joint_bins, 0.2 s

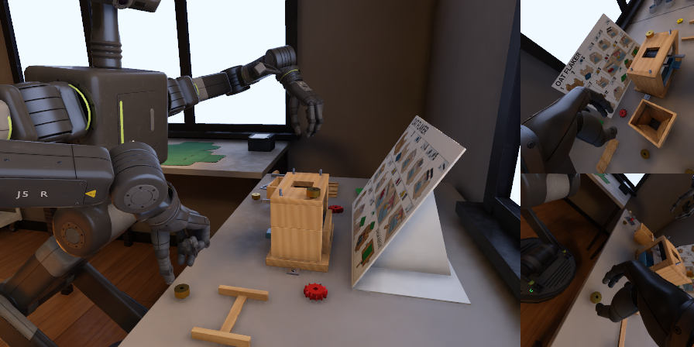R joints 110 82 -119 131 111 -51 -54, 295 -228 60, 0 1 -100, 1 100 1, 40, tips 16 19 124, 24 74 125, 6 75 125, -10 40 66, -22 39 59. L joints 117 72 -94 120 93 -65 17, 445 254 222, 0 0 -100, -85 53 0, 26, tips 15 -26 124, 24 -67 125, 6 -67 125, -10 -40 66, -22 -39 59. Torso joints 222. Base. Camera 573 -701 377, -25 93 -28, 97 25 -2

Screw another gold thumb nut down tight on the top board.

124 126 126 127 125 132 126 96 128 132 128 129 126 128 128 126 127 128 128 128 128 128 128 128 128 128 128 128 128 128 70 128 128 128 128 128 128 128 128 128 128 128 128 128 128 128 128 128 128 128
